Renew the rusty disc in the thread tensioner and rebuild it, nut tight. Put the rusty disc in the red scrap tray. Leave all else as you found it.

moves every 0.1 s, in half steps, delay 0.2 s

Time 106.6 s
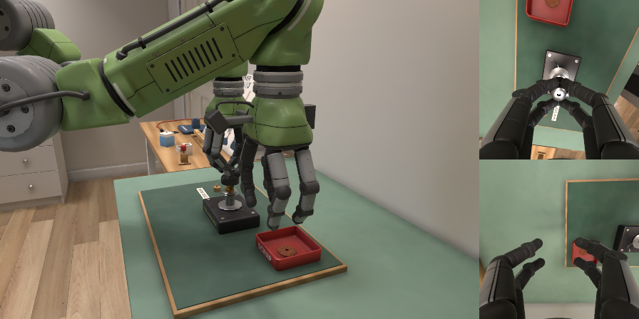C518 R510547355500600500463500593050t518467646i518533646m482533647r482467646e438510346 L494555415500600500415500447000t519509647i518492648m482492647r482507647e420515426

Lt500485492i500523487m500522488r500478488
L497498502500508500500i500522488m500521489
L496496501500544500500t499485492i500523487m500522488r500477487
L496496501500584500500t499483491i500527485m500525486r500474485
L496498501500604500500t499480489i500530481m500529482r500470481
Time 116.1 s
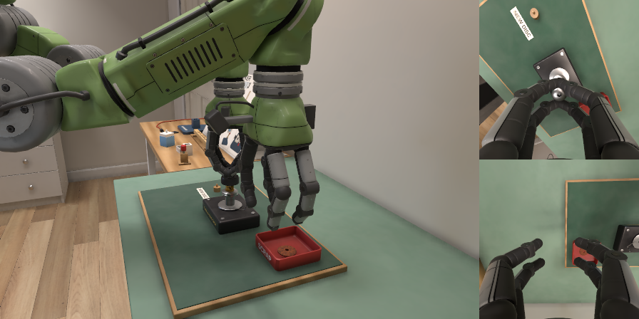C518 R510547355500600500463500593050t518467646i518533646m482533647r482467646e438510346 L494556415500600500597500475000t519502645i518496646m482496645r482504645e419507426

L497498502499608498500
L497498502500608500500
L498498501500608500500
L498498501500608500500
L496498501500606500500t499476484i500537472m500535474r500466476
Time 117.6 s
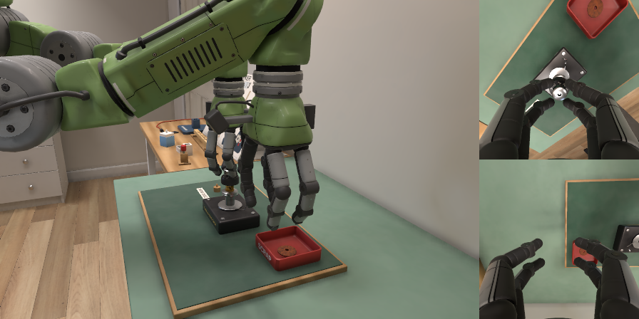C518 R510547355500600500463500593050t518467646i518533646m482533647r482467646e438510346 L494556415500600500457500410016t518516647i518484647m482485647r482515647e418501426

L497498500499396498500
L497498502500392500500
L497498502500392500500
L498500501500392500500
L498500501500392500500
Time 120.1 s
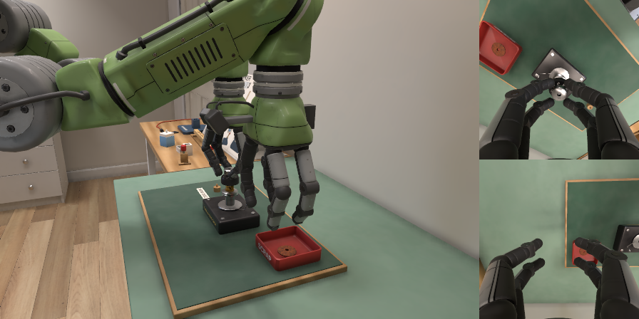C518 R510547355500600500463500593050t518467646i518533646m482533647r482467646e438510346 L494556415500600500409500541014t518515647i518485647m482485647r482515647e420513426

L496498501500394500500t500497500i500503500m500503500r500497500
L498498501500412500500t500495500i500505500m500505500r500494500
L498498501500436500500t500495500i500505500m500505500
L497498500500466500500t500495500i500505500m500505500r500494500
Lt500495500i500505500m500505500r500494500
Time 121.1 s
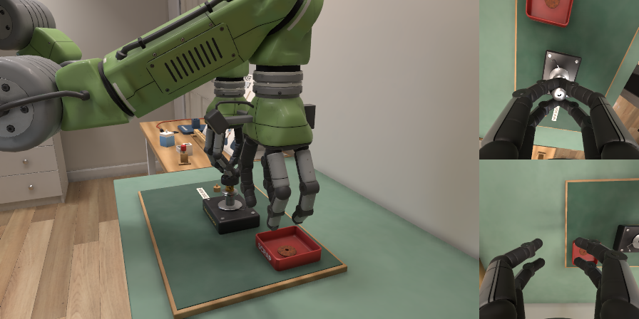C518 R510547355500600500463500593050t518467646i518533646m482533647r482467646e438510346 L494556415500600500415500447000t518506647i518494647m482494647r482506647e421514426

L498498501500602500500t500480488i500529482m500529482r500470481
L498498501500608500500t500478486i500532479m500532479r500467478
L497498502500610500500t500475485i500535476m500535476r500464475
L498496501502610499500t500473482i500538472m500537472r500461471
L498498501500608500500
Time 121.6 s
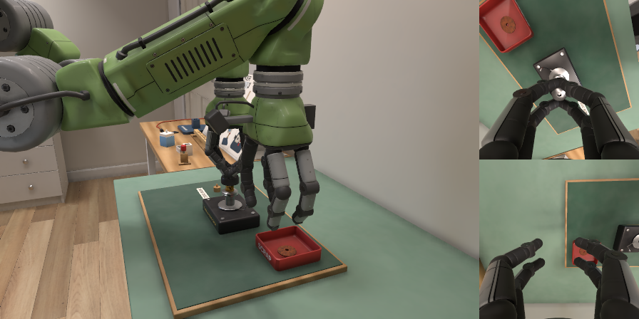C518 R510547355500600500463500593050t518467646i518533646m482533647r482467646e438510346 L494556415500600500403500523000t519504646i518495646m482495646r482505647e420514426

L498498501500608500500
L497498502500608500500
L497498502500608500500t499474483
L498498501500608500500
L498498501500608500500r500462471
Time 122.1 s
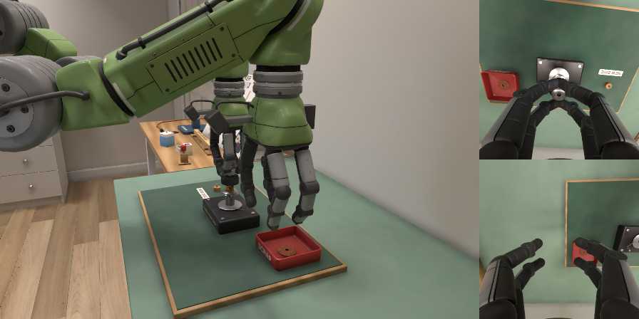C518 R510547355500600500463500593050t518467646i518533646m482533647r482467646e438510346 L494556415500600500465500594000t519504646i518494646m482495646r482504646e420512426

L498496501500608500500
L498498501500610500500
L498498501500608500500
L498498501500608500500
L498498501500608500500
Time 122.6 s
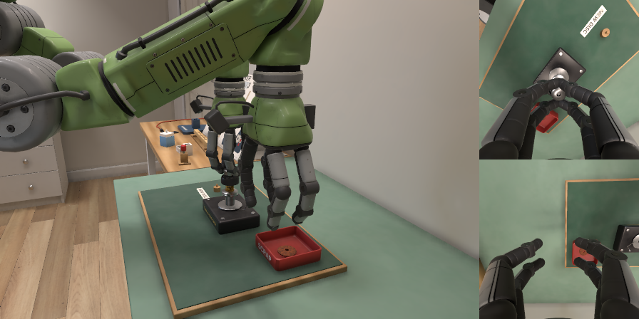C518 R510547355500600500463500593050t518467646i518533646m482533647r482467646e438510346 L494556415500600500567500574000t518504646i518495646m482495646r482504646e420510426

L497498502500608500500
L496498501500608500500r500463472
L497496502499608498500
L497496502499608498500m500535474
L497498502500608500500
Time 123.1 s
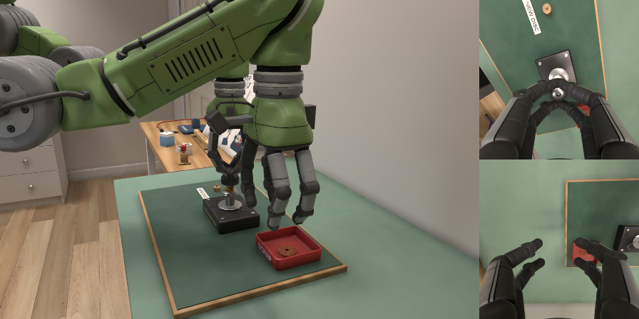C518 R510547355500600500463500593050t518467646i518533646m482533647r482467646e438510346 L494556415500600500600500495000t518504646i518495646m482497645r482503646e419508426

L497498502500608500500
L498498501500608500500
L498498501500608500500i500536473
L498496501500610500500
L498498501499610498500i500537473r500462471
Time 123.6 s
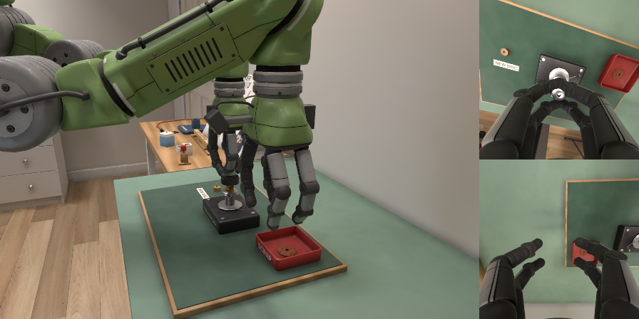C518 R510547355500600500463500593050t518467646i518533646m482533647r482467646e438510346 L494556415500600500551500414000t518503645i518496646m482497645r482504646e419505426

L498498501499606498500i500536474m500534475r500462471
L497496502500586500500t500483490i500527483m500524484r500472481
L498498501500562500500t500499497i500507495m500504496r500492494
L498498501500534500500t500511501i500491500m500489502r500508499
Lt500511501i500489501m500487503r500510500
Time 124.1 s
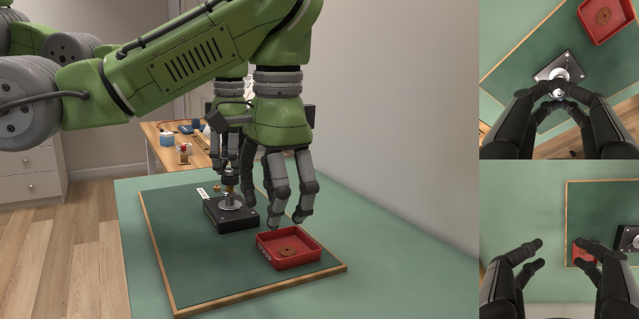C518 R510547355500600500463500593050t518467646i518533646m482533647r482467646e438510346 L494556415500600500466500406000t518503645i518496646m482498644r482506647e418502426

Lt500510503i500487503m500487504
Lt500504501i500494501m500493501r500506501
L497498500500492500500m500498500
L497498500500456500500
L497500500500416500500r500499500
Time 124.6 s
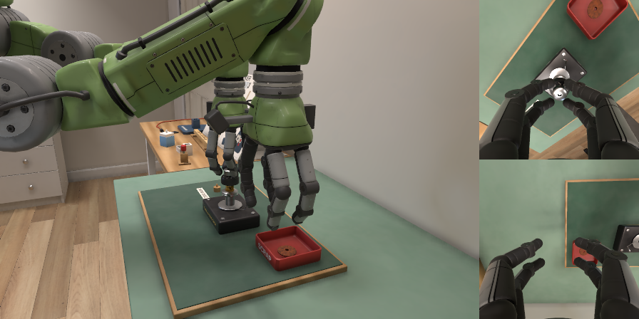C518 R510547355500600500463500593050t518467646i518533646m482533647r482467646e438510346 L494556415500600500457500410014t518515647i518485646m482485647r482515647e418501426

L497500502500396500500r500499500
L497498502499392498500
L497498502499392498500
L497498500500392500500
L497498500500392500500
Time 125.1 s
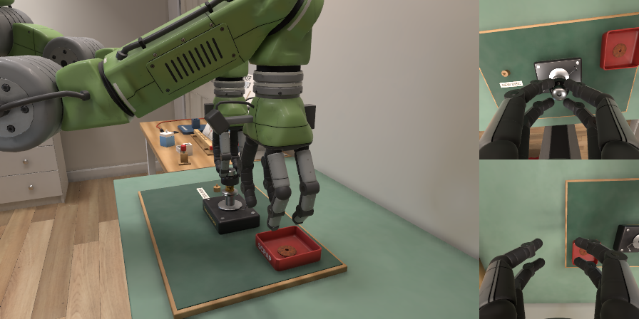C518 R510547355500600500463500593050t518467646i518533646m482533647r482467646e438510346 L494556415500600500534500406014t518515647i518485646m482485646r482515647e418504426

L497500500500392500500
L497500502500392500500
L498498501500392500500
L496498501500392500500
L497498500500392500500
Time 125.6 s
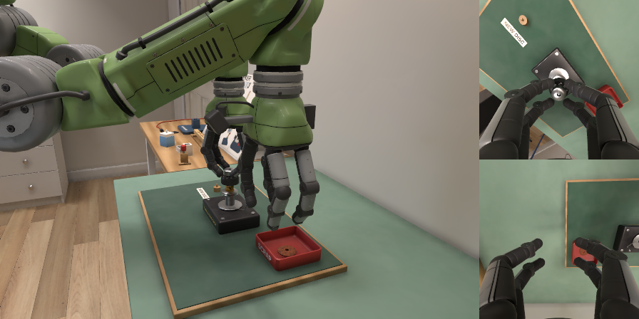C518 R510547355500600500463500593050t518467646i518533646m482533647r482467646e438510346 L494556415500600500597500477014t518515647i518485646m482485646r482515647e419507426

L498498501500392500500
L498498501500392500500
L497498502500392500500
L497498500500392500500
L497500500500392500500
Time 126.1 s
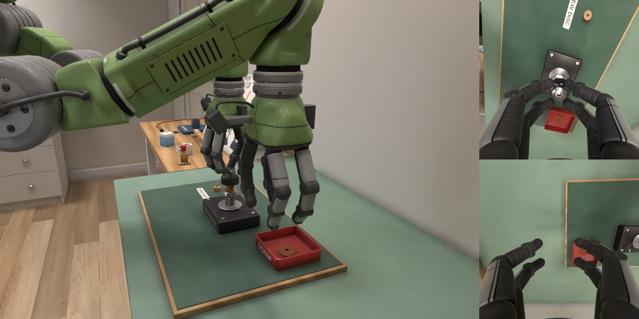C518 R510547355500600500463500593050t518467646i518533646m482533647r482467646e438510346 L494555415500600500573500568014t518515647i518485646m482485646r482515647e419510426

L497498500500392500500
L497498502500392500500
L497498502499392498500
L498498501499392498500
L496500501500392500500
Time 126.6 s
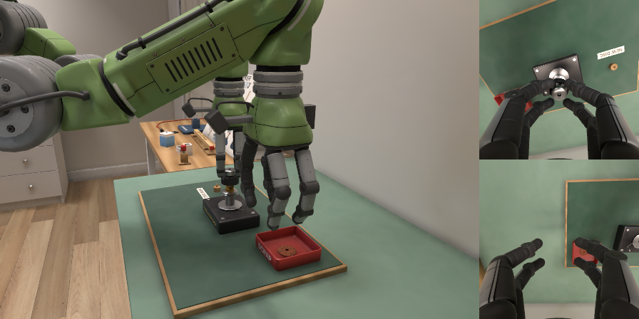C518 R510547355500600500463500593050t518467646i518533646m482533647r482467646e438510346 L494555415500600500484500599014t518515647i518485646m482485646r482515647e420512426

L497498500500392500500
L497498500500392500500
L498498501500392500500
L497498502499392498500
L497500502499392498500
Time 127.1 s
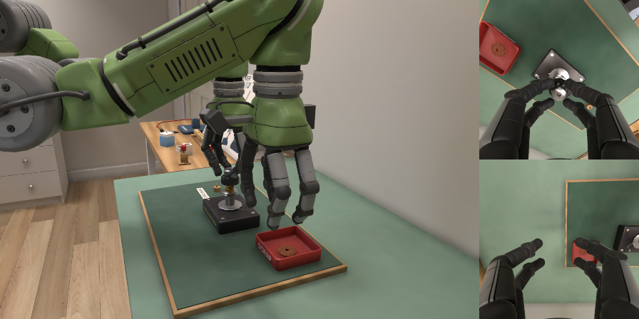C518 R510547355500600500463500593050t518467646i518533646m482533647r482467646e438510346 L494555415500600501409500541014t518515647i518485646m482485646r482515647e420513426

L496498501500394500500t500497500i500502500m500503500r500497500
L497498500500412500500t500495500i500504500m500505500r500495500
L497498500500436500500t500495500r500495500
L498498501499466498500t500495500i500504500m500505500r500495500
Lt500495500i500504500m500505500r500495500
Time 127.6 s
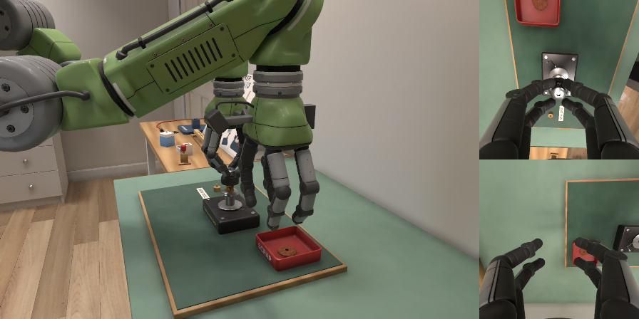C518 R510547355500600500463500593050t518467646i518533646m482533647r482467646e438510346 L494556415500600500411500455008t518512647i518487646m482488647r482512647e420514426

Lt500495500i500504500m500505500r500495500
L497498502500500500500t500496500i500504501m500505500r500496500
L496498501500508500500i500504501
L497498500500544500500t500494497i500507497m500508496r500492496
L498500501500584500500t500488494i500516492m500518491r500482491
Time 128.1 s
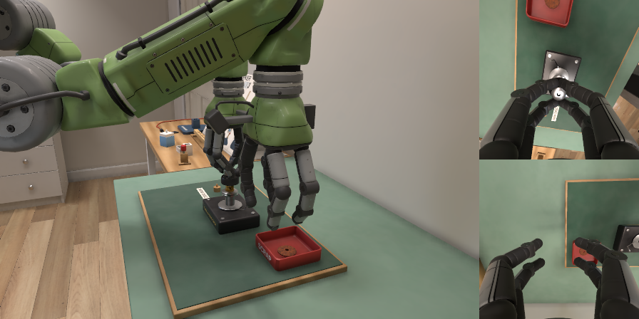C518 R510547355500600500463500593050t518467646i518533646m482533647r482467646e438510346 L494555415500600500415500447000t518506647i518492647m482493647r482507647e420515426

L498498501500604500500t500483491i500523487m500524486r500475486
L497498502500608500500t500479488i500529482m500530481r500469481
L497498500500608500500t500477486i500532479m500533478r500467478
L497498500500608500500t500476484i500534476m500535475r500465475
L497498500500608500500t500474482i500537473m500538472r500462472
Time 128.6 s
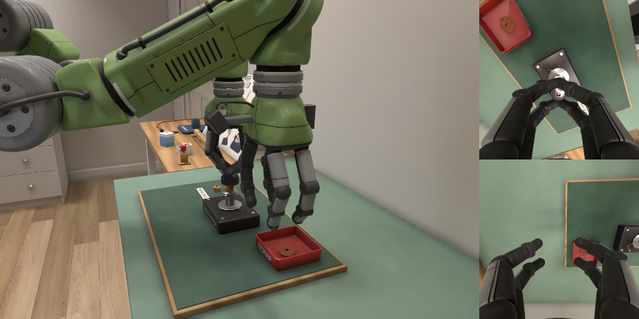C518 R510547355500600500463500593050t518467646i518533646m482533647r482467646e438510346 L494556415500600500403500523000t519503646i518493646m482495646r482504646e420514426

L497498500500608500500t500474482i500538472m500539471r500461471
L497496500500608500500
L497496500500608500500
L497498500500608500500
L496498501500610500500
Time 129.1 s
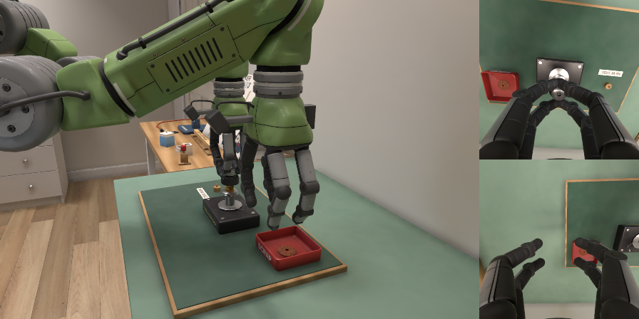C518 R510547355500600500463500593050t518467646i518533646m482533647r482467646e438510346 L494556415500600500465500594000t519503646i518493646m482495646r482504646e420513426

L496498501500610500500
L496498501500608500500
L496498501500608500500
L496498501500608500500
L496498501500608500500t500474483
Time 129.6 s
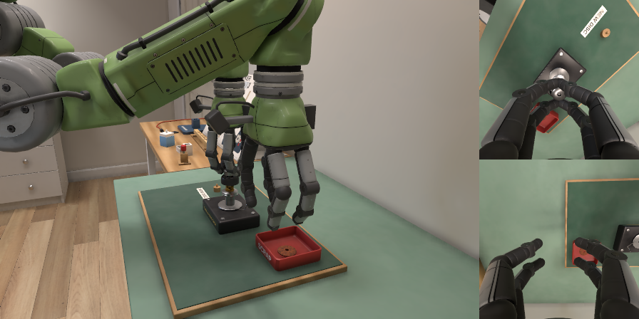C518 R510547355500600500463500593050t518467646i518533646m482533647r482467646e438510346 L494556415500600500559500581000t519503646i518493646m482495646r482505646e419511426

L497498502499608498500
L498498501499608498500m500537473
L498498501500608500500r500462471
L498498501500608500500t499477484i500535475m500535474r500464473
L498498501500610500500t499478486i500534477m500533476r500465475
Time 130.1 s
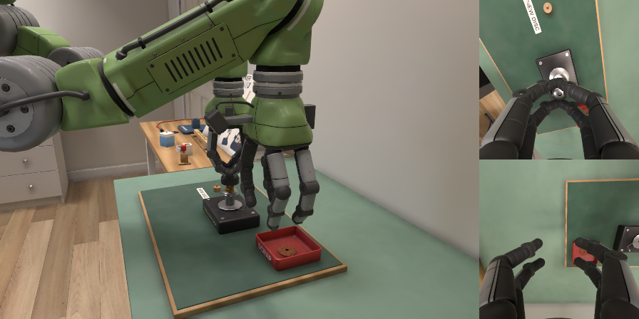C518 R510547355500600500463500593050t518467646i518533646m482533647r482467646e438510346 L494556415500600500600500495000t519501645i518494646m482496646r482504646e419508426

L497498502500610500500t499478485i500535475m500535474r500464473
L498498501500608500500t499477484i500537473m500536472r500462471
L497498500499608498500i500537473m500535473r500463472
L497498500499608498500t499476484m500536473r500462471
L497500502500608500500i500538472
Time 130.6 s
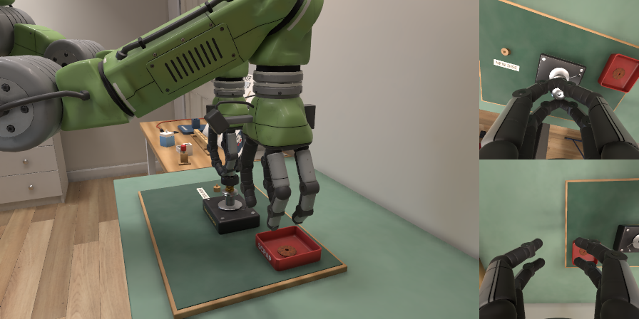C518 R510547355500600500463500593050t518467646i518533646m482533647r482467646e438510346 L494556415500600500551500414000t520501645i518493646m482497645r482504646e419505426

L498498501500604500500
L497498500500588500500
L497498500500564500500
L498498501500534500500r500460470
L497500502499512498500t499480487i500536475m500532477r500464474
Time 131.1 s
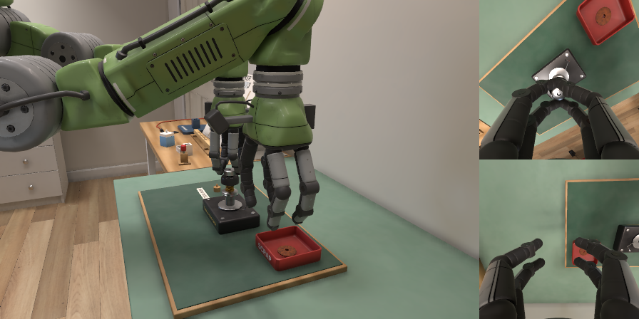C518 R510547355500600500463500593050t518467646i518533646m482533647r482467646e438510346 L494555415500600500466500406000t519500644i518492647m482497645r482506647e418502426

Lt499484491i500530482m500525484r500470481
hold
Lt499487493i500527485m500522487r500473484
L497498500t499493495i500520489m500514491r500480488
Lt499506500i500505496m500499498r500496496
Lt499514502i500494499m500488501r500508499
Lt499513502i500492500m500488502r500509500
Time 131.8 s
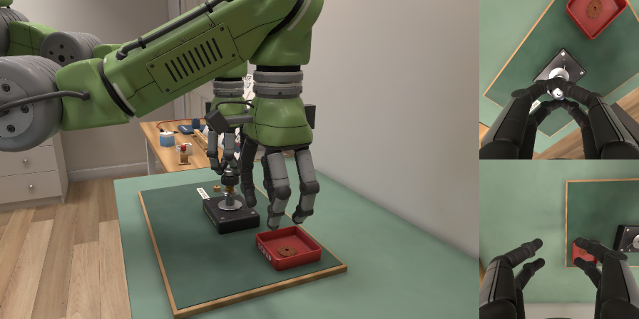C518 R510547355500600500463500593050t518467646i518533646m482533647r482467646e438510346 L494556415500600500457500410000t519501645i518491647m482497645r482507648e418501426

hold
Lr500504500
hold
L498496501t500502500i500498500m500497500r500503500
L498482501500492500500t500508500i500492500m500492500r500508500
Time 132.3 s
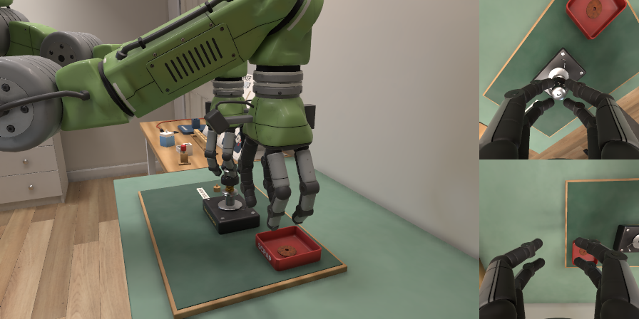C518 R510547355500600500463500593050t518467646i518533646m482533647r482467646e438510346 L494556415500600500457500410016t518516647i518484647m482485647r482515647e417501426

L497466502500482500500t500513500i500487500m500487500r500513500
L491450512500474500500t500516500i500483500m500484500r500516500
L483446523500472500500t500514500i500485500m500485500r500515500
L467456546500470500500i500490500r500510500
Re503502500 L453470567501470502500e462492527
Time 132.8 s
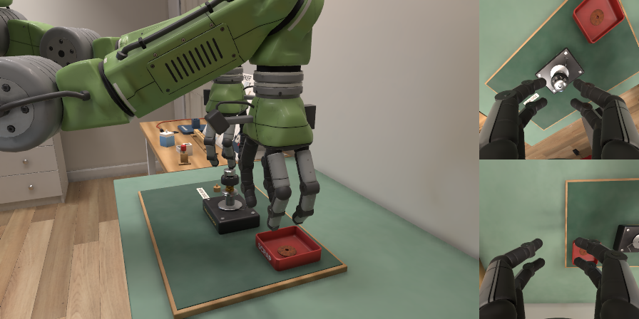C518 R510547355500600500463500593050t518467646i518533646m482533647r482467646e438510346 L493548416500600500470500405046t518532647i518469647m482470647r482530647e418499427

L446480580501470502500
L444486581501470502500
L446488577500470500500m500499500
L451488574500472500500
L460490559501474502500
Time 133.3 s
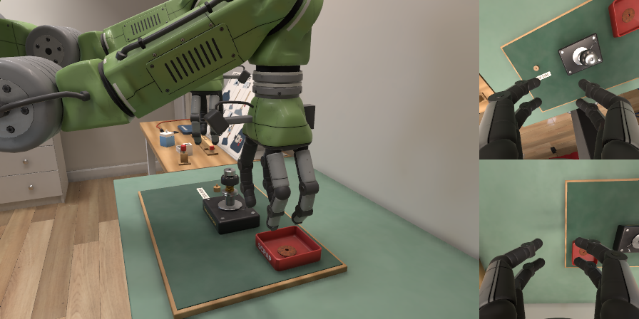C518 R510547355500600500463500593050t518467646i518533646m482533647r482467646e438511346 L481541434501600500497500400059t518538647i518462647m482463647r482537647e407498433

L471494540500478503500
L486496521501486502500
hold
hold
hold
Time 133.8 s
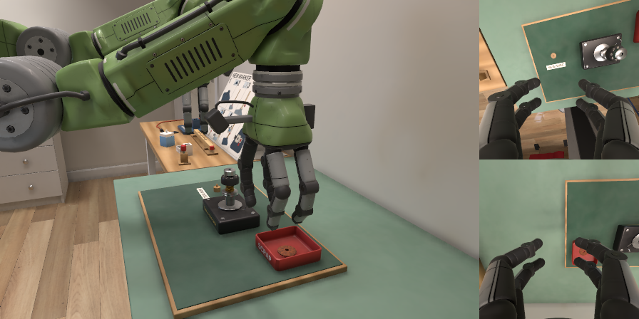C518 R510547355500600500463500593050t518467646i518533646m482533647r482467646e438511346 L474539446501600500516500401059t518538647i518462647m482462647r482537647e400499437

hold
hold
hold
hold
L497500500
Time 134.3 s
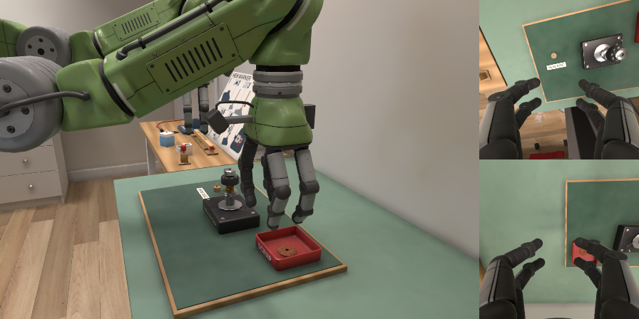C518 R510547355500600500463500593050t518467646i518533646m482533647r482467646e438511346 L474539445500600500516500401059t518538647i518462647m482462647r482537647e400499437

hold
hold
hold
hold
hold
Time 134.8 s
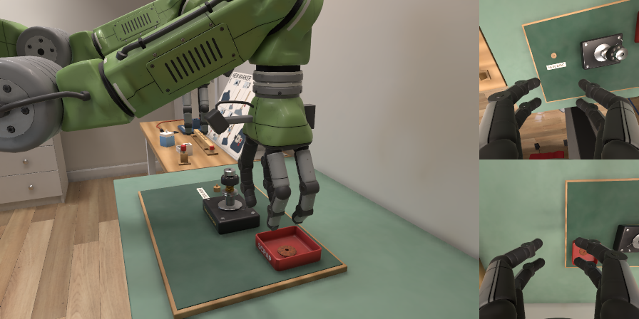C518 R510547355500600500463500593050t518467646i518533646m482533647r482467646e438511346 L474539445500600500516500401059t518538647i518462647m482462647r482537647e400499437

done
